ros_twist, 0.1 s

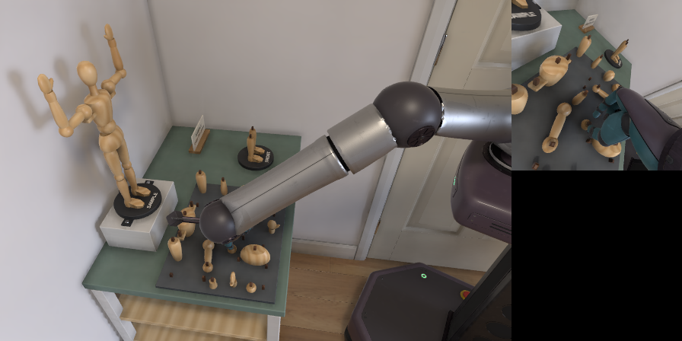R 554 371 56, 0 0 -100, 44 -90 0, 8, tips 15 31 124, 15 63 125, 6 44 74, -10 40 66, -21 39 60. Camera 218 763 745, 41 -62 -67, -84 -55 -1

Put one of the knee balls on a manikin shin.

twist: {linear: {x: -0.002, y: 0.002, z: -0.030}, angular: {x: 0.00, y: 0.00, z: 0.00}}
gripper: {position: 0.008}
thumb: {thumb_x: 0.000, thumb_y: 0.000, thumb_z: 0.000}
index: {index_x: 0.000, index_y: 0.000, index_z: 0.000}
middle: {middle_x: 0.000, middle_y: 0.000, middle_z: 0.000}
ring: {ring_x: 0.000, ring_y: 0.000, ring_z: 0.000}
little: {little_x: 0.000, little_y: 0.000, little_z: 0.000}
